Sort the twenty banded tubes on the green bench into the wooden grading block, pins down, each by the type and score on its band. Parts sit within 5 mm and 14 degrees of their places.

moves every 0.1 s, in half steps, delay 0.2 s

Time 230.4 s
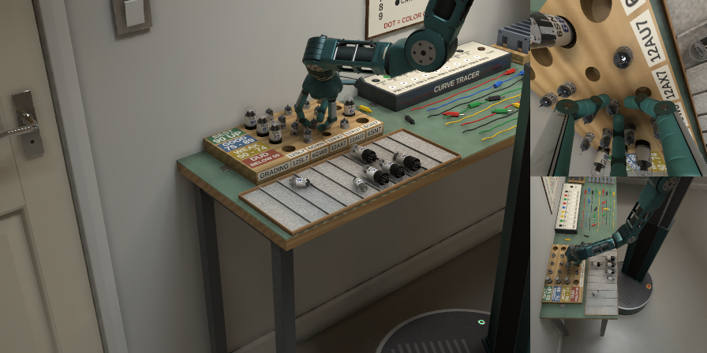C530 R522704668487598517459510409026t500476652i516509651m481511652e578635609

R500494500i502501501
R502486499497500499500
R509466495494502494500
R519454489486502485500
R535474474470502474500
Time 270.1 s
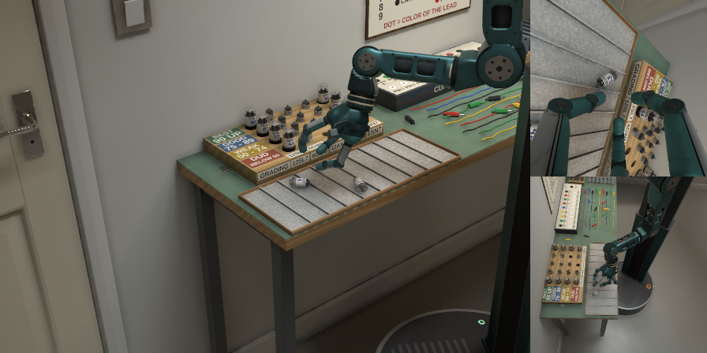C530 R518698612439575524473451583044t500469652i526515652m474515652e609639593

hold
hold
R502502499
hold
R500504500t500502500i498499500m502499500
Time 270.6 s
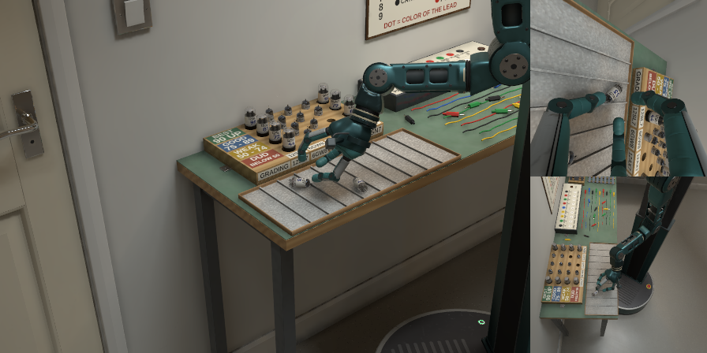C530 R517701607435571526484453587044t500469652i526515652m474515652e615638593

R489516505t500504500i496498500m504497500
R477532509
R475538508t500504500i496498500m504497500
R477536509t500504500i497498500
R483528506500498500500t500501500i498499499m502499499
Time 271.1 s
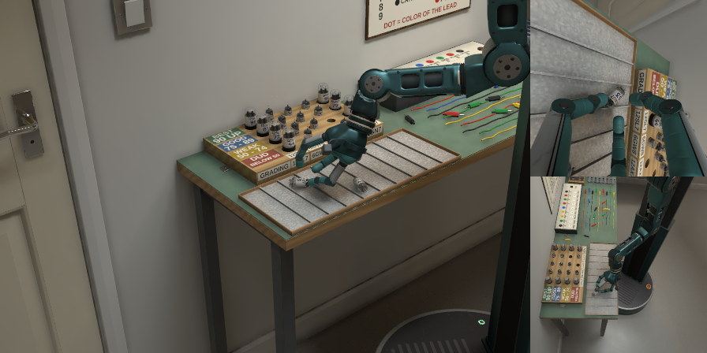C530 R515705608435571526484453587037t500473652i523513652m477513653e612638594

R490520503t500504498i493496497m507496497
R497510502t500500501i499499500m501499500
Rt500503500i495497499m505497499
Rt500506498i492495496m509495496
Rt500507497i490494495m511494494
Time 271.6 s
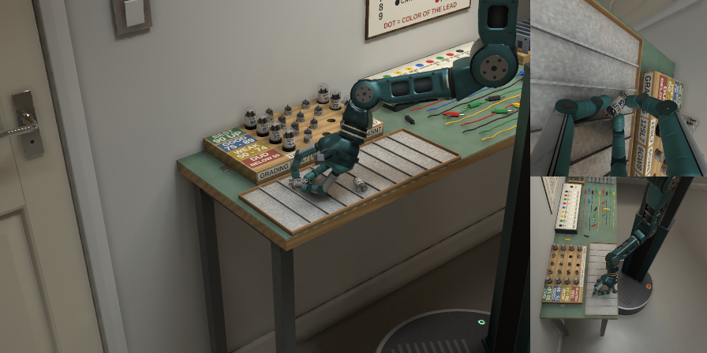C530 R511711609434571525483454587025t500478651i518510651m482510651e606639595

Rt500503499i497498498m506497497
Rt500504499i499500501m506497498
R500504500i500500501
Rt500503499m505497498
hold
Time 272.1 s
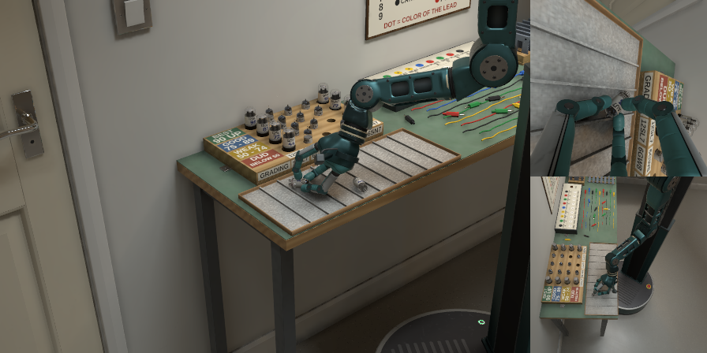C530 R511711609434571525483454587019t500479651i512507649m484509651e606639595

R500504500
R500502500
R500496500
R501484502m505497498
R505456504504496495500t500502500i501501501m503498499
R513434511507488489500t500501500i503502501m501499499
R522442529513474476500
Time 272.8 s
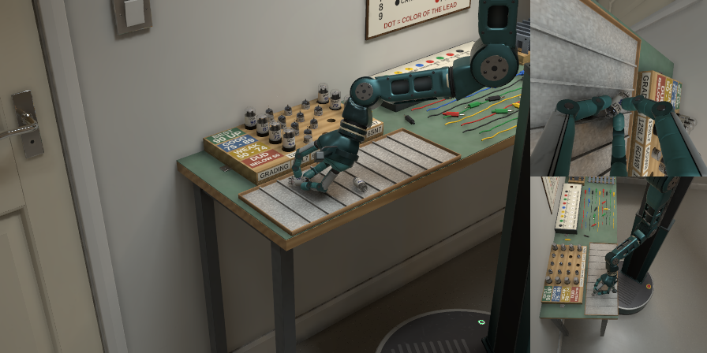C530 R511709609435572525482453587019t500479651i512507649m483510651e606639595

R530462550521462461500t500503499m502498499
R532476567524456455500i499500500m503498499
R531484575527454453500t500504499m504497499
R532488579532452457500i498499500m505497499
R533490581535450462500t500504498i498499499m506496498
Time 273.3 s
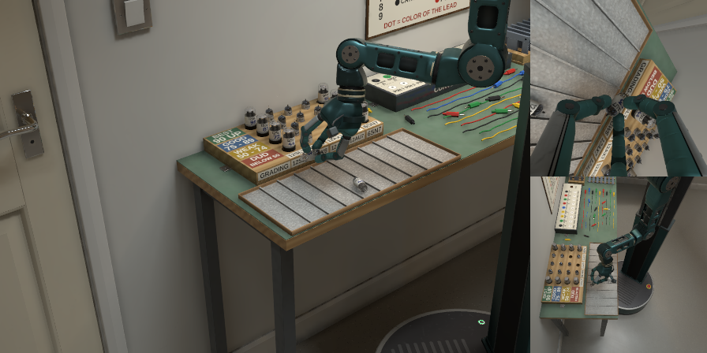C530 R519698621450584520445451568022t500479652i514508650m483510651e601639596

R532490583539450464500t500505498i498499499
R528490584540450466500i498499499m506496497
R523494584537452461500
R519496585532454452500
R515496589525460445500
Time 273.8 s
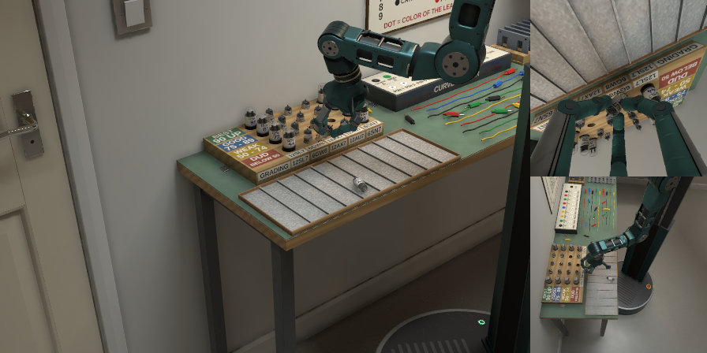C530 R527695643467589531410461518019t500479651i512507649m484509652e591639600

R512496593521466438500
R511498599522466440500
R509502600523464446500
R507510580518470461500
R503516555513480476500
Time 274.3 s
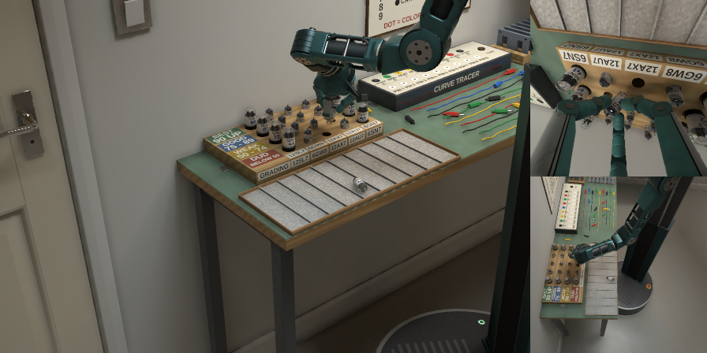C530 R531695668499590545403509479018t500479652i511506649m484509652e575635609

R501516528507490489500
R501512509
Rt500504499i501500501m504497498
R500502500t500503500i503501502m503498499
Rt500503499
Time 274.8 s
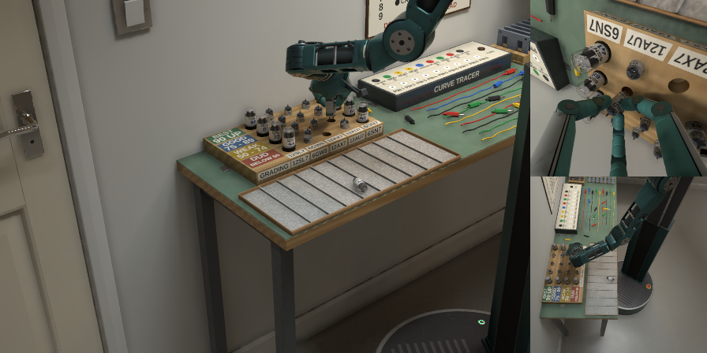C530 R532698678507585552409526469018t500479652i511506649m484509652e567631614

Rm503498499
hold
R498508497503500498500
R497516495507500496500
R498518497
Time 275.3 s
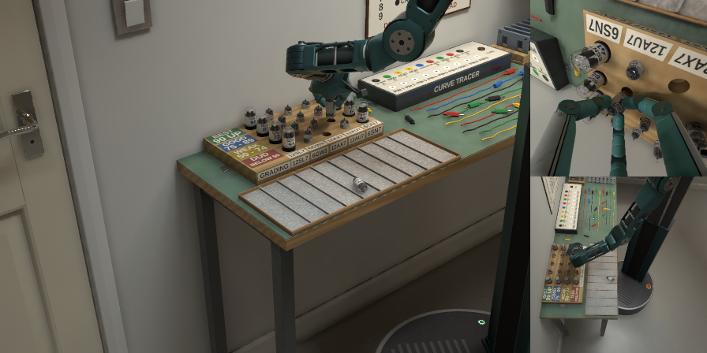C530 R532698678507585552409526469021t500479652i514508651m483510652e567631614

R500512500
R499506503
R500504504
R501504502
R500504496497500502500
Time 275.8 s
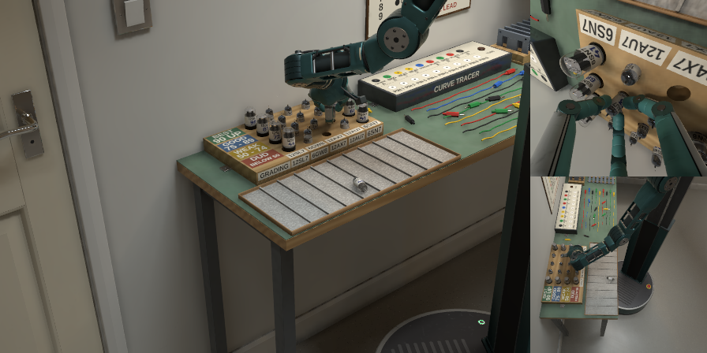C530 R532701678508583554409529470021t500479652i514508651m483510652e564630614

R497506495477500505500
R499506498455500506500
R500506504443500507500
R500506504444500508500
R500504500465500505500
